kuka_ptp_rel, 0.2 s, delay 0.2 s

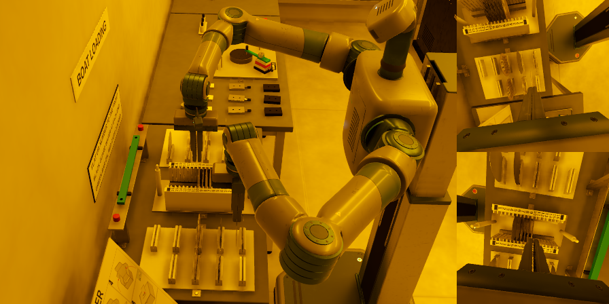R joints 99 18 -98 98 97 -83 -11, 584 -20 154, 0 0 -100, 100 0 0, 4. L joints 103 58 -92 130 100 -92 -18, 457 278 205, 0 0 -100, -100 0 0, 0. Torso joints 682. Base. Camera 476 1219 1191, 1 -77 -63, -100 -2 2

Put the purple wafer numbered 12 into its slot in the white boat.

R: PTP_REL {A1 -0.32, A2 4.33, A3 -0.20, A4 0.24, A5 -0.61, A6 -0.38, A7 -4.00}
R: GRIP(19.0)
L: PTP_REL {A1 -0.88, A2 -6.25, A3 0.27, A4 -4.95, A5 -0.40, A6 0.30, A7 1.26}
